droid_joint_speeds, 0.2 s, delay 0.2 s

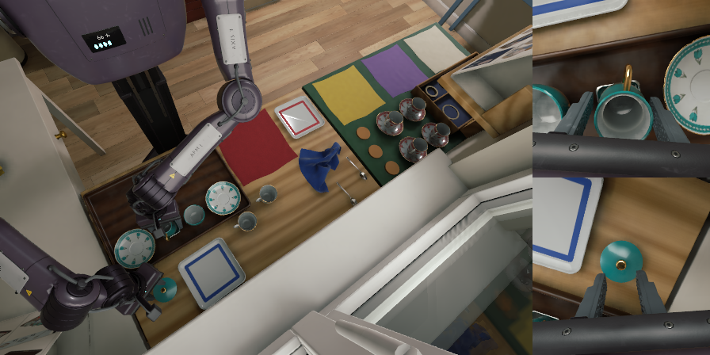R joints 40 39 -51 73 -69 -33 76, 539 -249 82, 15 7 -99, 43 -90 0, 35. L joints 50 -9 -97 63 -56 -47 134, 390 -153 35, 27 -7 -96, -25 -97 0, 65. Torso joints 856. Base. Camera 621 -41 886, -24 28 -93, 54 83 12

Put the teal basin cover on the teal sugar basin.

[0.00, 0.00, 0.00, 0.00, 0.00, 0.00, 0.00, 0.68, 0.03, 0.05, 0.15, 0.21, -0.26, -0.12, 0.15, 0.41, 0.000, 0.000, 0.000, 0.00]
